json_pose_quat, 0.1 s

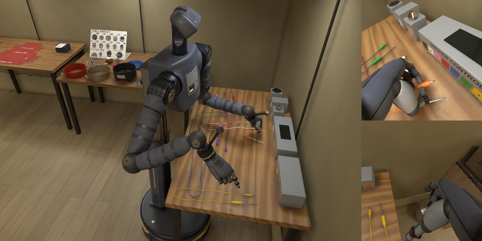R 440 -351 1144, 14 31 -94, 91 -42 0, 72, tips 15 -12 123, 15 106 124, 6 44 74, -10 40 66, -22 39 59. L 456 305 907, 34 -10 -93, 1 -99 11, 1, tips 18 -34 106, 19 -57 108, 7 -45 64, -10 -42 57, -21 -41 52. Base. Camera 622 -1138 2032, -36 71 -60, 90 44 -1
{"right": {"position": [0.440, -0.351, 1.144], "rotation": [0.094, -0.830, -0.530, -0.145], "gripper": 0.072, "thumb": [0.015, -0.012, 0.123], "index": [0.015, 0.106, 0.124], "middle": [0.006, 0.044, 0.074], "ring": [-0.010, 0.040, 0.066], "little": [-0.022, 0.039, 0.059]}, "left": {"position": [0.456, 0.305, 0.907], "rotation": [0.052, 0.983, 0.015, 0.173], "gripper": 0.001, "thumb": [0.018, -0.034, 0.106], "index": [0.019, -0.057, 0.108], "middle": [0.007, -0.045, 0.064], "ring": [-0.010, -0.042, 0.057], "little": [-0.021, -0.041, 0.052]}, "base": [0.000, 0.000, 0.000]}

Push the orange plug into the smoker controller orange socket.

{"right": {"position": [0.440, -0.351, 1.143], "index": [0.016, 0.106, 0.124]}, "left": {"position": [0.458, 0.258, 0.927], "rotation": [0.095, 0.978, 0.071, 0.172], "gripper": 0.000, "thumb": [0.018, -0.038, 0.104], "index": [0.020, -0.052, 0.105], "middle": [0.007, -0.045, 0.063], "ring": [-0.011, -0.042, 0.057], "little": [-0.021, -0.042, 0.051]}}
